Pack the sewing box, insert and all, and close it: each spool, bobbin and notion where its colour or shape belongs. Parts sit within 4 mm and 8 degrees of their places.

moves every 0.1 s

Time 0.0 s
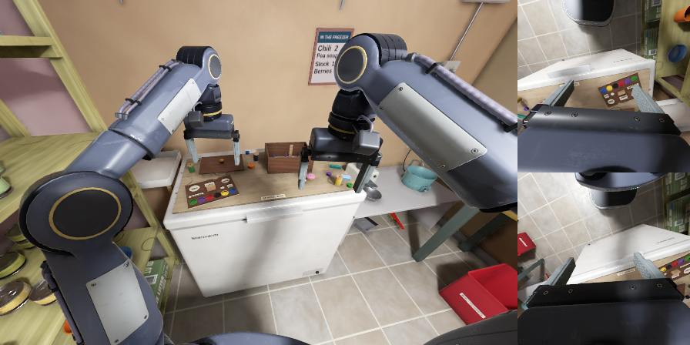C537 R533567320500600500401500510110e567542257 L465571352500600500401500510110e436545287 E505537

R500499499 L500499499
R500498499 L500498499
R500494499e500495500 L500494499e500495500
R500489499e500488500 L500489499e500488500
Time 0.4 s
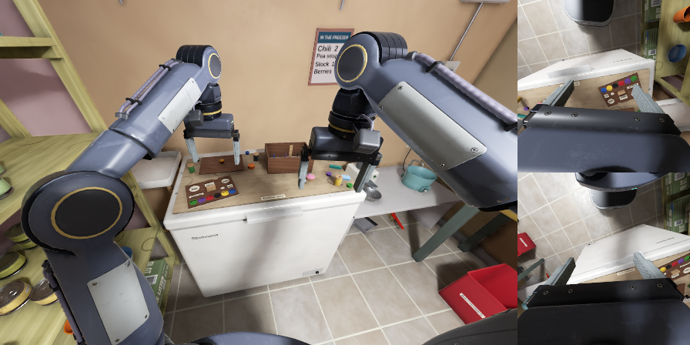C537 R533567320500600500401500510110e567543258 L465571352500600500401500510110e437546287 E505537

R500483499e500482500 L500482498e499482500
R500478498e500480501 L500478498e500480501
R500473499e499478502 L500473499e502479502
R500472499e497477501 L500473500e506477500
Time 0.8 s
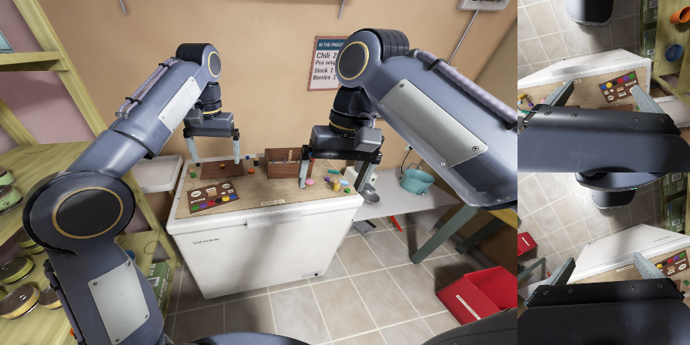C537 R533566320500600500401500510110e567543258 L465570352500600500401500510110e437546288 E505537

R500475499e497477500 L500474499e506477499
R499476498e499477500 L500476498e502477499
R500477499e500478500 L500477498e499478500
R500477499e500478500 L499477499e500478501
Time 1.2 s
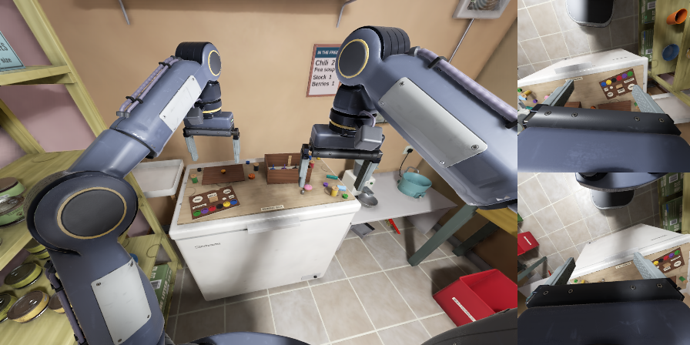C537 R533566320500600500401500510110e566542258 L465569352500600500401500510110e438545287 E505537

R500477499e500477500 L500476499e500477500
R500477498e500478500 L500477499e500478501
R500476499e500477500 L500476499e500477501
R500477499e501478501 L500477499e499478501
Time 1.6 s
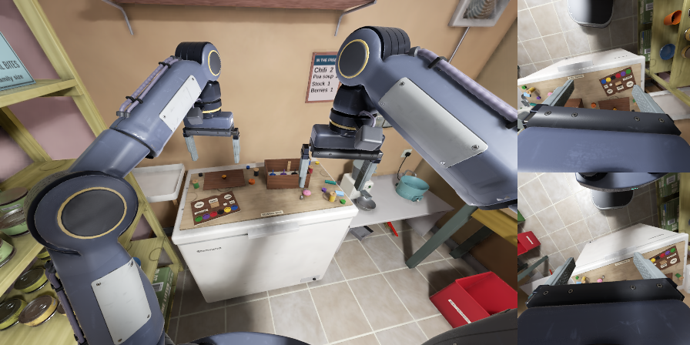C537 R533566320500600500401500510110e566543258 L465569352500600500401500510110e438546287 E505537

R500477499e501478501 L500477499e499478501
R500477499e499478500 L500477499e501478500
R499476499e498477499 L500476499e503477499
R499477498e500478500 L500477498e500478500
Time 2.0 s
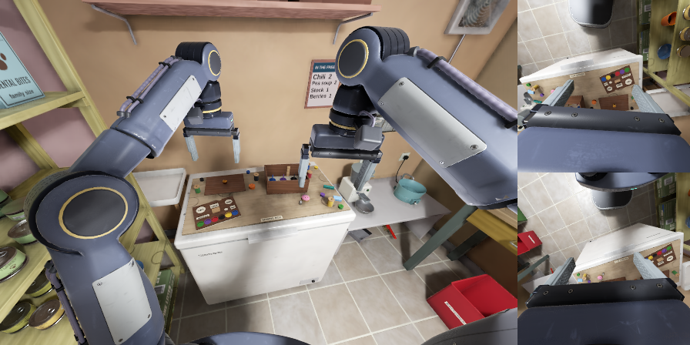C537 R533566320500600500401500510110e566543258 L465569352500600500401500511110e438546287 E505537

R500477498e500478500 L500476498e499478500
R501478499e500478500 L499477499e499478501
R500478499e502478502 L500478499e497479502
R500481499e503479501 L500482499e495479501
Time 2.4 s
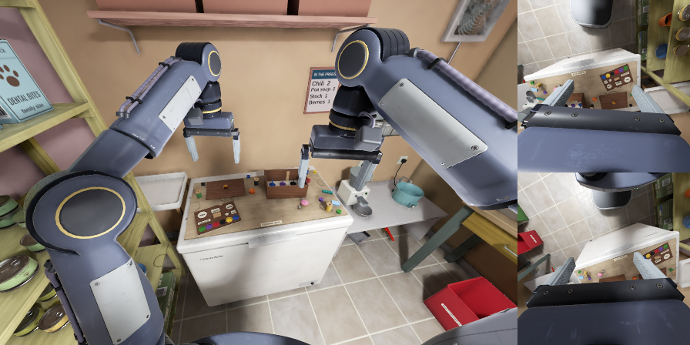C537 R533566320500600500401500510110e567543258 L465570352500600500401500511110e438546287 E505537

R500487499e502482499 L500487499e496482499
R500492498e501489499 L500492499e499489499
R500497498
hold
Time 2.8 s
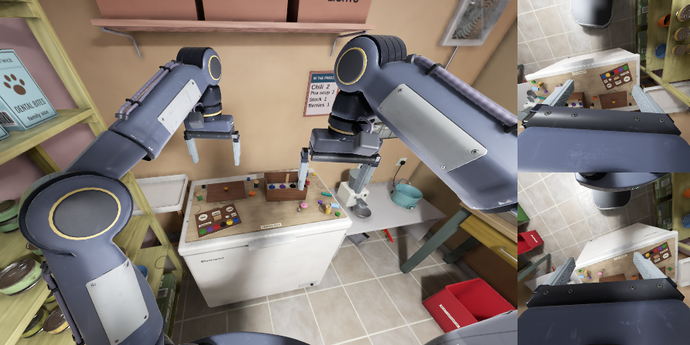C537 R533568320500600500401500510110e567542257 L465571352500600500401500510110e436545287 E505537

hold
hold
hold
B505497503
B514491509
